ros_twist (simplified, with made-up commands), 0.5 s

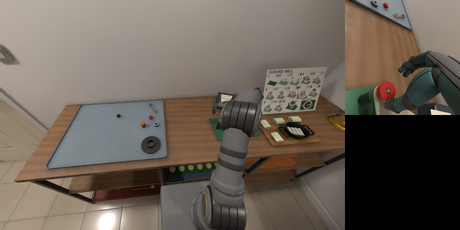R 501 -177 114, 0 -1 -100, 71 70 0, 53, tips 10 6 104, 20 72 106, 6 72 105. Base. Head -6 47. Camera 19 150 660, 68 -7 -73, -10 -99 0

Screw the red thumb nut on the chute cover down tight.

twist: {linear: {x: -0.021, y: 0.002, z: -0.001}, angular: {x: 0.00, y: 0.00, z: 0.00}}
gripper: {position: 0.052}
thumb: {thumb_x: 0.003, thumb_y: 0.001, thumb_z: 0.001}
index: {index_x: 0.000, index_y: 0.000, index_z: 0.000}
middle: {middle_x: 0.000, middle_y: 0.000, middle_z: 0.000}
cmd_vel: {linear: {x: 0.000, y: 0.000}, angular: {z: 0.000}}
head: {pan: 0.00, tilt: 0.00}
